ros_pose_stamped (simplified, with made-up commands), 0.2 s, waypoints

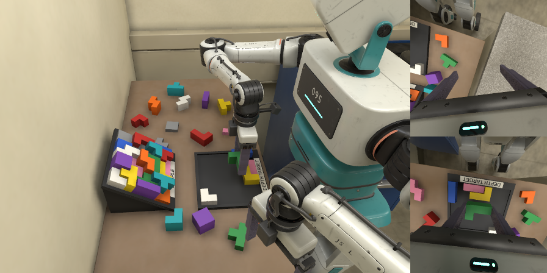R 299 -66 80, 0 0 -100, 10 100 0, 71. L 329 282 139, 0 0 -100, -34 94 0, 128. Base. Camera 526 560 778, -13 -73 -67, -99 17 1
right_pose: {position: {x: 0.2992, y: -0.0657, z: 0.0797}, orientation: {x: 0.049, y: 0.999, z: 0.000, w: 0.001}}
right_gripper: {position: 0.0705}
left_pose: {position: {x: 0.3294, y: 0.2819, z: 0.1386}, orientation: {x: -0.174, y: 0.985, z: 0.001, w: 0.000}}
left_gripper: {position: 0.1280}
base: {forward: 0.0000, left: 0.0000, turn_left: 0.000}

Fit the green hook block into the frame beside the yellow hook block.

right_pose: {position: {x: 0.2991, y: -0.0652, z: 0.0775}, orientation: {x: 0.051, y: 0.999, z: 0.001, w: 0.002}}
right_gripper: {position: 0.0624}
left_pose: {position: {x: 0.3294, y: 0.2820, z: 0.1383}, orientation: {x: -0.174, y: 0.985, z: 0.001, w: 0.000}}
base: {forward: -0.0001, left: 0.0000, turn_left: 0.000}
